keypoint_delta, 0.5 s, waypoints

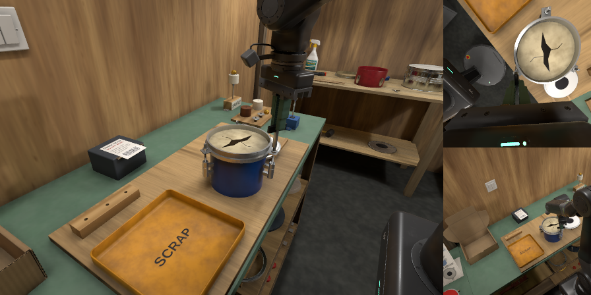R 132 212 489, 0 100 0, -47 0 88, 7. Base. Camera 1230, 1 49 87, 100 -2 0

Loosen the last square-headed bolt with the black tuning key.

R501504500496500507502500495
